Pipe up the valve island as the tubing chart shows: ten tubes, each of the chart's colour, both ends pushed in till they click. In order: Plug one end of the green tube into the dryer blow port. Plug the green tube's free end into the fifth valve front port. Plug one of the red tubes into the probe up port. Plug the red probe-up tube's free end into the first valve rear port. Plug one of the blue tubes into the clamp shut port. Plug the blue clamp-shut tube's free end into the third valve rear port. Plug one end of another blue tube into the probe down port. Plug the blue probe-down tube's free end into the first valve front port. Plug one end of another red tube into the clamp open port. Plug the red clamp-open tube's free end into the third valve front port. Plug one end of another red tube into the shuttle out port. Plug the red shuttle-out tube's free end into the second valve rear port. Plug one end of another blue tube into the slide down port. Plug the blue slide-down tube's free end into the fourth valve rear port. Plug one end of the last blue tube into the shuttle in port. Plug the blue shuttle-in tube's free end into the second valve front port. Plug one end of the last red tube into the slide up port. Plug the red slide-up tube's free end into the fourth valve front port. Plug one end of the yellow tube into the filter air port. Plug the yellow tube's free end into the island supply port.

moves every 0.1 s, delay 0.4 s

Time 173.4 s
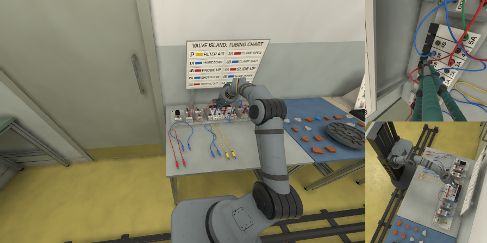C544 R567635433494581558590529468014e574569332 E495544

R500504500
R500505500
R500505500e501507500
R500507501e501507500
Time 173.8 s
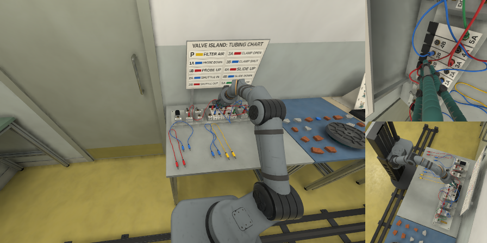C544 R566637433494581558590529469014e574569332 E495544

R500507501
R500508501
R499508501
R499508500
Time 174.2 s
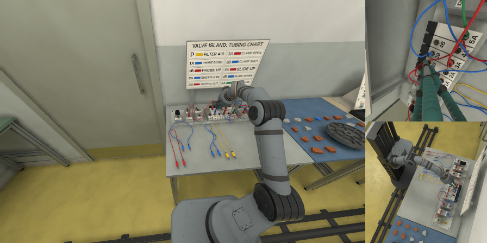C544 R567638433495581558590529469014e575571332 E495544

R499510501
R500512501
R500501501500500500500
R500501501499500500500
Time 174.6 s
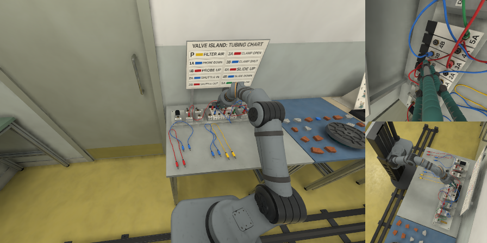C544 R567639433495581559590529469014e575571332 E495544

hold
hold
hold
hold
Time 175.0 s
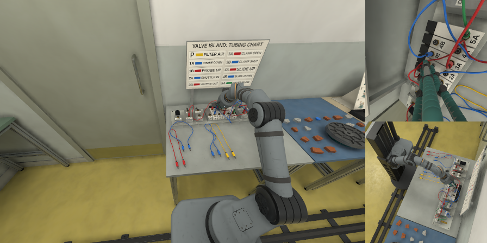C544 R567640433495580560590529469014e575571331 E495544

R499505500499500500500
R500509499
R500512499
R500516498
R500519498
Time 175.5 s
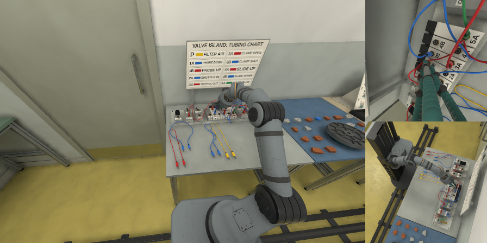C544 R567640433495581559591529469014e575571332 E495544

R500519498
R500518498
hold
R500518498495500500500
